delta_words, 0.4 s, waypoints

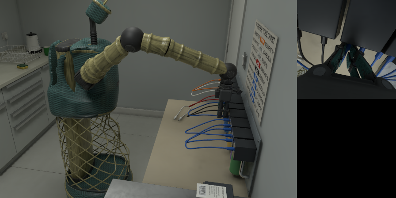R 387 643 1228, 0 100 -1, -19 -1 -98, 13. Base. Camera 1688, 0 41 91, 100 0 0

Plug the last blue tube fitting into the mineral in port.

R right 0 tipaway 0 close 12 B500500500
